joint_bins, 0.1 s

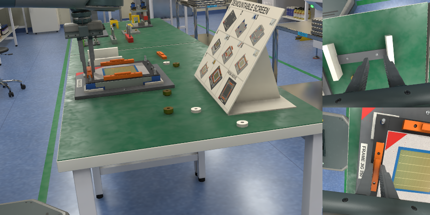R joints 85 10 -95 117 -97 88 18, 432 51 59, 0 0 -100, 100 -1 0, 17. L joints 94 76 -93 118 -89 90 42, 482 452 130, 0 0 -100, 0 100 0, 37. Torso joints 664. Base. Camera 449 -1376 385, 15 93 -33, 98 -19 -7

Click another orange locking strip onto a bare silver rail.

127 128 128 128 127 128 128 0 128 128 128 128 128 128 128 73 128 128 128 128
